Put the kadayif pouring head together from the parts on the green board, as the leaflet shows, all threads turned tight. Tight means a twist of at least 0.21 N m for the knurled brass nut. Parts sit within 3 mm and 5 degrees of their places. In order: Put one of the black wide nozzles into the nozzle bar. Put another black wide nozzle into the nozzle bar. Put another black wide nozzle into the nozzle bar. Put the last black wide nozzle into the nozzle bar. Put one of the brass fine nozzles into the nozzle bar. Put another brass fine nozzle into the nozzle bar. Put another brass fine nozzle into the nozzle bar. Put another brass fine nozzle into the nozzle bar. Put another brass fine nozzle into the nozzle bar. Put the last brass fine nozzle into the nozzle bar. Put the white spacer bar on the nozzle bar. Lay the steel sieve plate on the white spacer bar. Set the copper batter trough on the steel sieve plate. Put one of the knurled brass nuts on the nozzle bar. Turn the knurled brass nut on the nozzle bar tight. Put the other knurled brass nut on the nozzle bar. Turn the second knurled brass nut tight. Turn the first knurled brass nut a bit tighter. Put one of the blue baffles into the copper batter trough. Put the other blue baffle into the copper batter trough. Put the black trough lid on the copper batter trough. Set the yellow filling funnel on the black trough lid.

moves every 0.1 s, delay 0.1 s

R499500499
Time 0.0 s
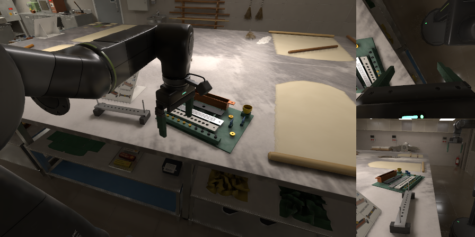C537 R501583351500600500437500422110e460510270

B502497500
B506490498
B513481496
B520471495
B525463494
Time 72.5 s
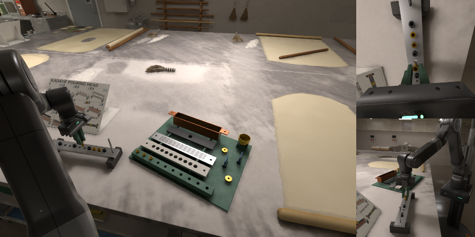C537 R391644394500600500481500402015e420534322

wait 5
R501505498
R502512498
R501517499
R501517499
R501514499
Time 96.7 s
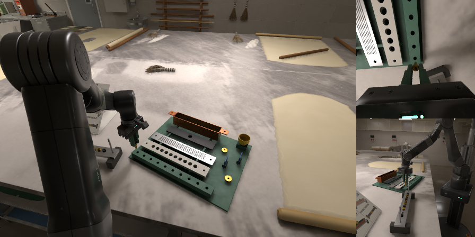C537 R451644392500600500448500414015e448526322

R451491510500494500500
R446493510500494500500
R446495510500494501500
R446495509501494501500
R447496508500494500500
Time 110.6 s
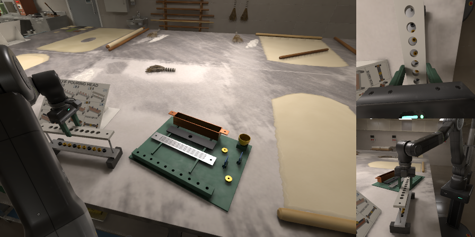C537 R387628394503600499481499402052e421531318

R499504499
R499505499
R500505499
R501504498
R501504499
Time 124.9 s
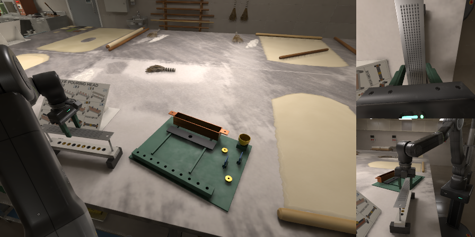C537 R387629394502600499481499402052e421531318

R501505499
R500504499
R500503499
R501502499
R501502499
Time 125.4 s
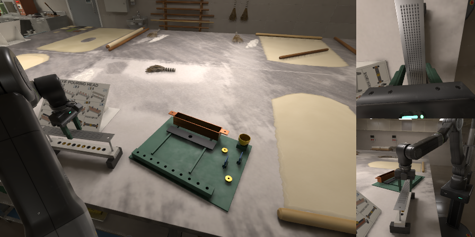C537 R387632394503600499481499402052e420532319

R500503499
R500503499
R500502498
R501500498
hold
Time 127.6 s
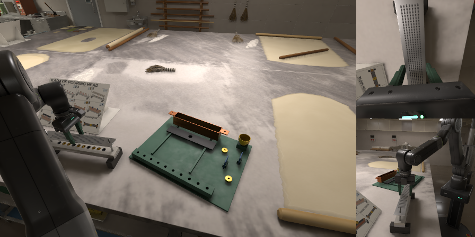C537 R387639394503600499481500402052e419534321

R501524499501500502500
R501517500
R501512498
R500507498
R500502499
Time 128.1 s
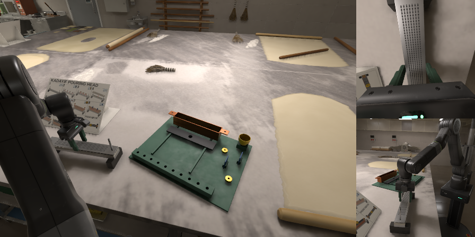C537 R387651394501600500481500402052e417537324

hold
hold
R501500499500500500514
hold
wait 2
R501495499
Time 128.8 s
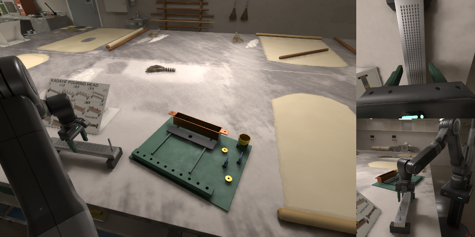C537 R387651394500600500481500402066e417538325

R504488500
R515482503500501500500
R532480506500502500500
R545483508500503500500
R551486510500503500500
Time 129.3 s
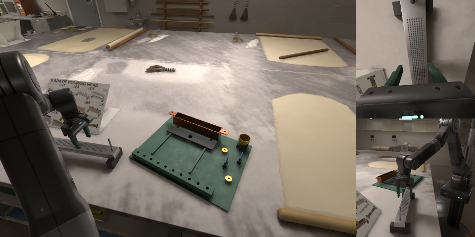C537 R394645396500600500479500402066e422535324

R553490511500504500500
R554491511500504500500
R555493511500503499500
R555494511500503499500
R554495510500504500500
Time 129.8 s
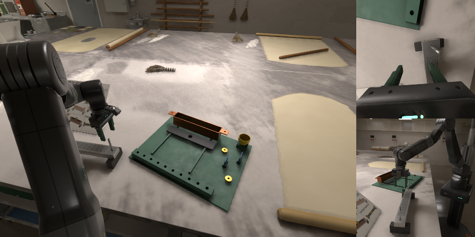C537 R423640402500600500473500404066e435531325

R554495510501504500500
R554495511501504499500
R554496511500503499500
R555497511500503500500
R555497511500504500500
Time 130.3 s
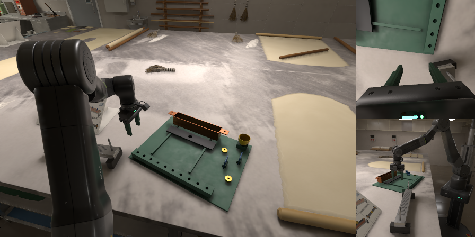C537 R452638409500600500467500406066e448531329

R554498510500504499500
R554499510500503499500
R554498511501503500500
R555498511501504500500
R555499511500504499500
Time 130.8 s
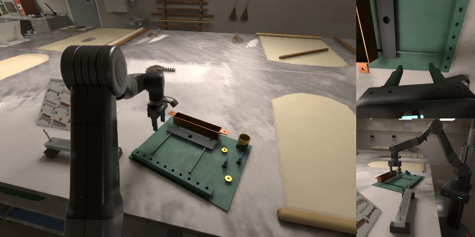C537 R482637415500600500461500408066e462535335

R554500511500504499500
R554500511500504500500
R554500511501503500500
R554501511501503500500
R554501510500504499500
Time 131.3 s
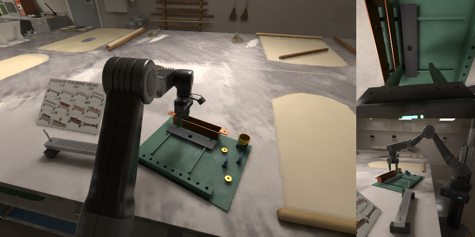C537 R511637421500600500454500411066e476544342

R553502510500504499500
R550503510500503500500
R542504508500503500500
R529505506
R515504503501501499500
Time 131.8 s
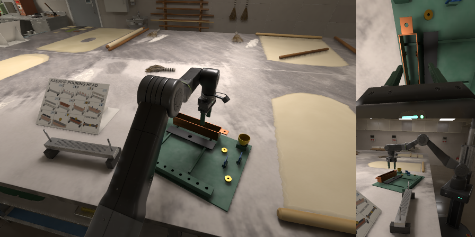C537 R538639427499600499449499414066e491559350

R506501500
hold
hold
R499500499
hold
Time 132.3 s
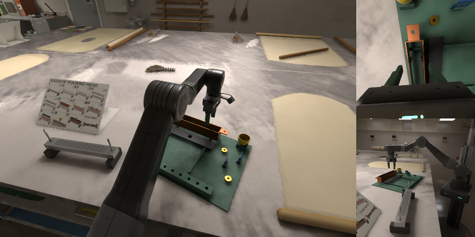C537 R543640428500600500448500415066e494562351

hold
R498499499
hold
hold
hold
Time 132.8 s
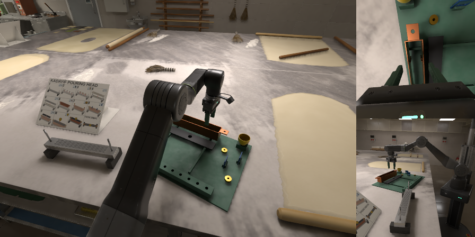C537 R542640428500600500448500415066e493562351

R494503502
R488508506
R480514511
R474519514
R472522515
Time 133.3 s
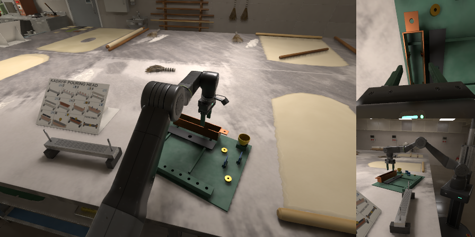C537 R536645432500600500448500415066e491564353

R475524513
R482521509
R490517505
R496509501
R499502499
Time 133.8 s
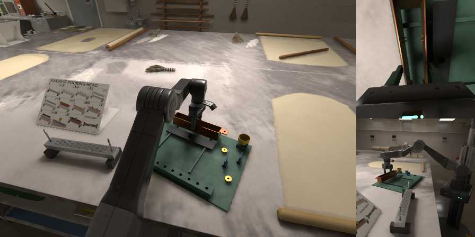C537 R527656438500600500448500415066e486570358

hold
R500499499500500500460
R500499499500500500460
R500499499500500500460
hold
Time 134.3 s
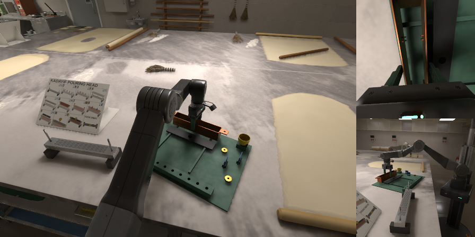C537 R527656438500600500448500415066e486570358

hold
R500499498500500500490
R499499498500500500490
R499499498500500500490
hold
R500499499
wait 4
R500491499
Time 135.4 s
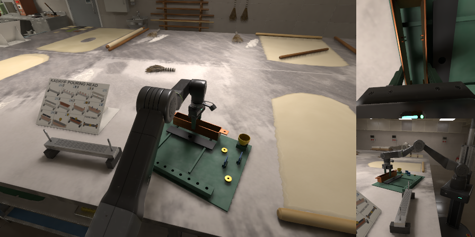C537 R527656438500600500448500415052e486570358

R497482498
R487470495501499500500
R474463491501498500500
R463464487500497500500
R456470485499496500500
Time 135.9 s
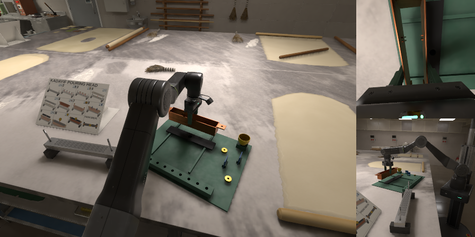C537 R519644435500600501449501414052e482562354

R453475484500496500500
R451477484500497500500
R451479483500497500500
R451481483499496500500
R450482483500496500500
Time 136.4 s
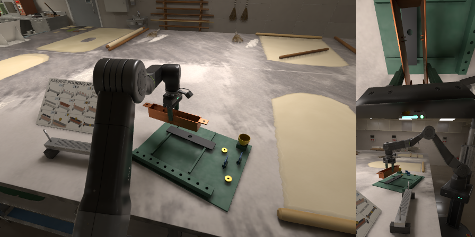C537 R493633427501600500455500411052e468544344

R450483483500496500500
R450484483500496500500
R450485483500497500500
R449486483500497500500
R449486483499496500500
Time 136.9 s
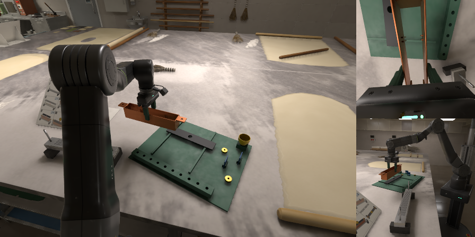C537 R466625419501600500461501408052e456534334

R449487483499496500500
R449489483500496500500
R449489482500496500500
R449490482500496500500
R449491483500496500500
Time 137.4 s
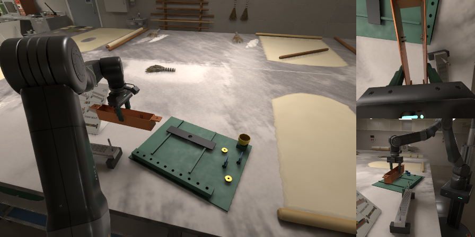C537 R438620410502600499468500405052e444528325

R449493482500497500500
R449494482500497500500
R449495482500496500500
R448498483500496500500
R448502483500496500500
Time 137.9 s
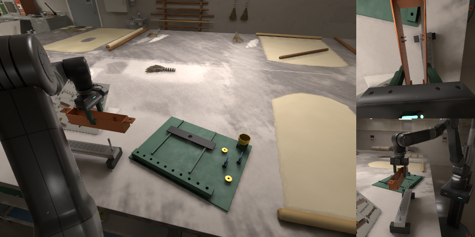C537 R410618401503600499474500403052e434527318

R450507483500496500500
R455513484500497501500
R468523488500497501500
R483530493500498500500
R494528497
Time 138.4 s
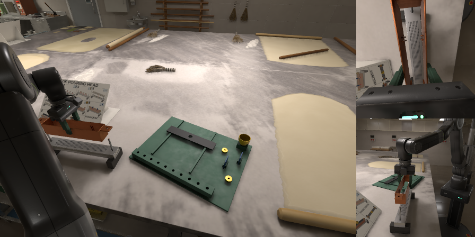C537 R388627394503600500480500402052e423530317

R499520499
R501509499
hold
hold
hold
hold
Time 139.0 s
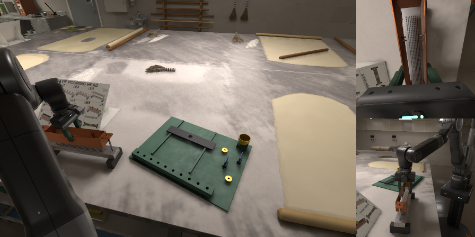C537 R387635394503600499480500402052e420533320

R501497499
R502497499
hold
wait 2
R500501498
R500504498
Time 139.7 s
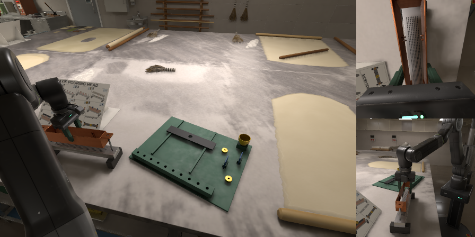C537 R387635394503600500480500402052e420533320

R500504499
R500503499
R500503499
R500503499
R501502499
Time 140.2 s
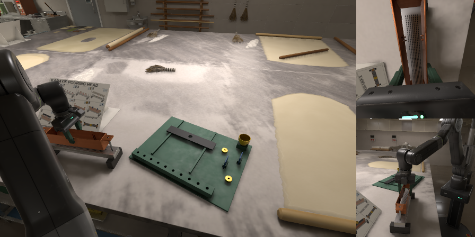C537 R387638394503600500480500402052e419534321

R501503499
R501503499
R500502498
hold
hold
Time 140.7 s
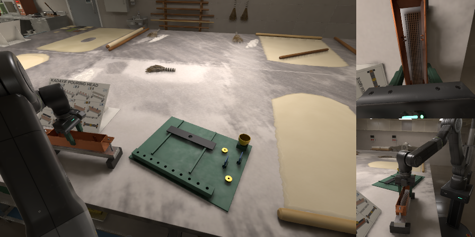C537 R387641394503600499480500402052e418535322

hold
R500503499501500502500
R500507499501500503500
R501505499
hold
hold
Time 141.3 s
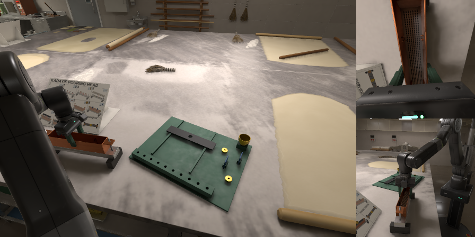C537 R387643394500600500480500402052e418535322

R500498499
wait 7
R500499499500500500514
hold
hold
hold
hold
hold
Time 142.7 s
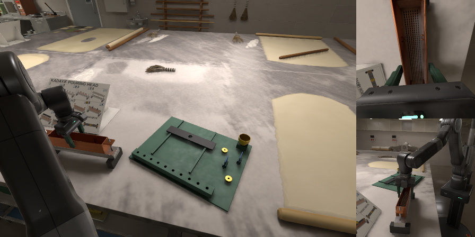C537 R387643394500600500480500402066e418535322

R501498499
R501491499
R500483499
R500472499
R504468498500500500474
R517475495500502500500
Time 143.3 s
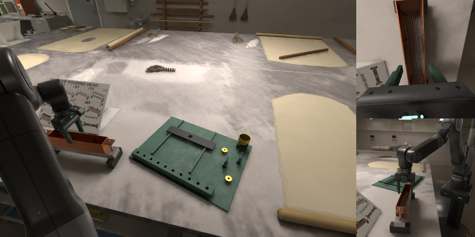C537 R387634394500600500480500402066e420533320

R531486492500504500500
R543495490500505500500
R550500489500507500500
R552503488500508500500
R553504487500508500500
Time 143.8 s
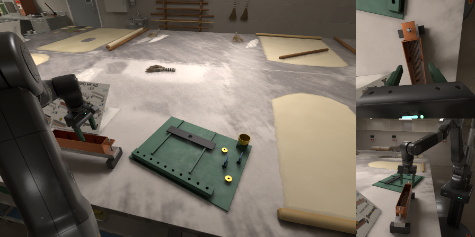C537 R407630390500600500471500404066e430525314

R553506487500508499500
R553506488500508499500
R552506488500508500500
R552506488500508500500
R552507488500508499500
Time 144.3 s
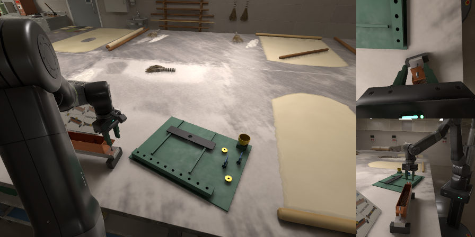C537 R436633384499600500457500410040e443520310

R553507488500507499500
R552507487500507499500
R552508487500508499500
R552508487500508499500
R552508488500508500500
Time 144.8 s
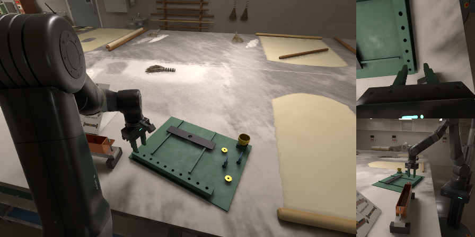C537 R464638378500600500444500417040e453518308

R552509488500508500500
R552509488500508499500
R551509488500508499500
R551509488500508499500
R551509488500508499500
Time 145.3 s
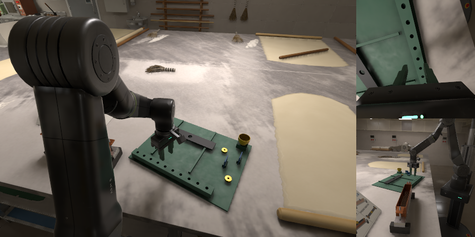C537 R492643371499600500433500426040e465519310

R552510488500507499500
R552510488500508499500
R551510489500508499500
R551510489500508499500
R551511489500508500500
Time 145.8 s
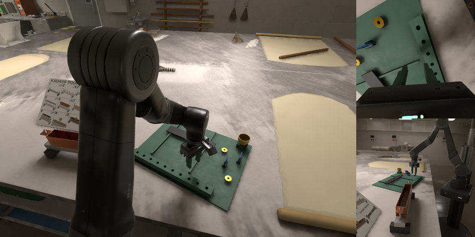C537 R520649365500600500423500437040e478523314

R551511488500508500500
R550511488500507499500
R547512489500507499500
R542512491500507499500
R531510493500505499500
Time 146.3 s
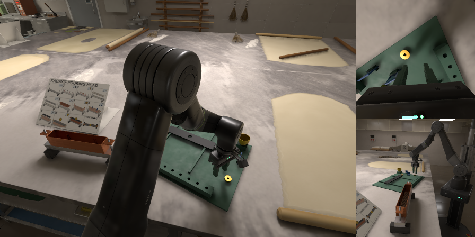C537 R547655359499600500414500448040e495530317

R519507495500503499500
R508504498
R501501500
hold
hold
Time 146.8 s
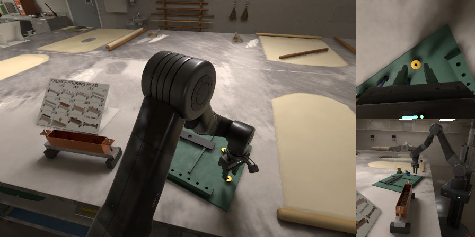C537 R554658358500600500412500452040e501534319

hold
hold
R498499500
hold
R498500500
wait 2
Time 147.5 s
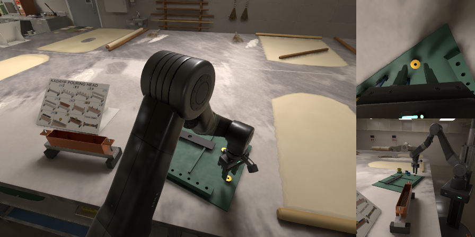C537 R554658358500600500412500452040e501534319

R499501500
R499507500
R499514500
R500515500
R499512500
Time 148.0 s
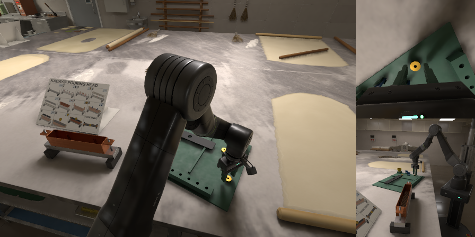C537 R554662358500600500412500452040e502535320

R499506499
hold
hold
R499500500500500500460
R499500500
hold
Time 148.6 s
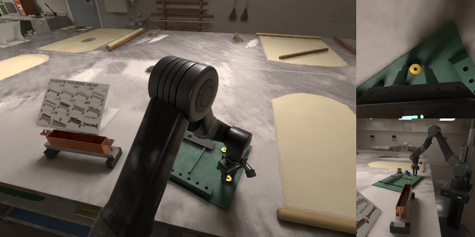C537 R554665358500600500412500452040e504537322

hold
hold
hold
R499491500
R497481500500499500500
R490470502500491500500
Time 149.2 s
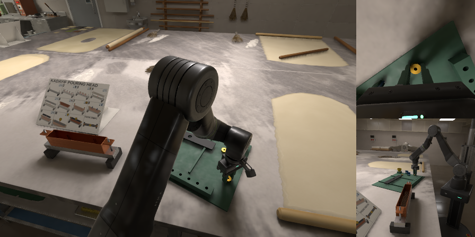C537 R554664358500600500412500452026e503537321

R480463504500482500500
R469462506500475500500
R460467508500472500500
R454472509500470500500
R452475510500470500500
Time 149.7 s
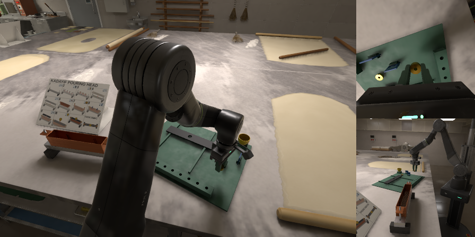C537 R542646361500600500434501425026e490526314

R450478510500470501500
R450481511500470501500
R449483510500470500500
R448483511500470500500
R448485511500470501500
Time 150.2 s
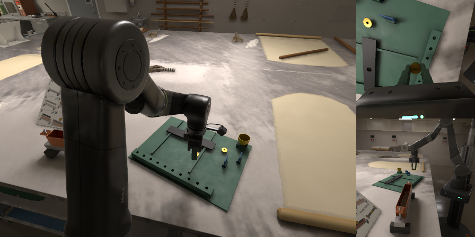C537 R515635367501600500485500401026e474519306

R449486511500470501500
R448487511500470501500
R447488510500470501500
R447488511500470500500
R448489511500470500500
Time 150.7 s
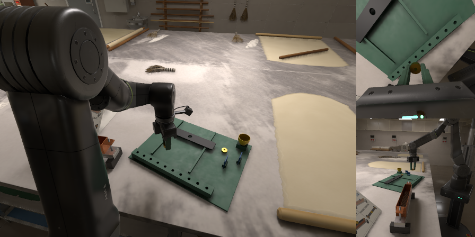C537 R487628373500600500541500409026e463516301

R448490511500470501500
R448491511500471501500
R447491511500471501500
R447492511500470501500
R447493511500470501500
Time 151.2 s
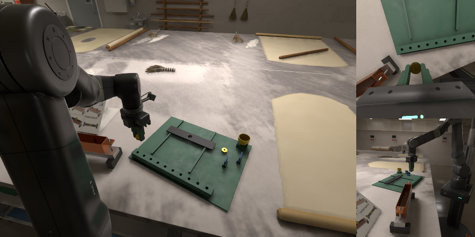C537 R459623379500600500583499445026e454515301

R447494511501470501500
R449496510501472501500
R454497509500474500500
R466500507500480500500
R478502504500487501500
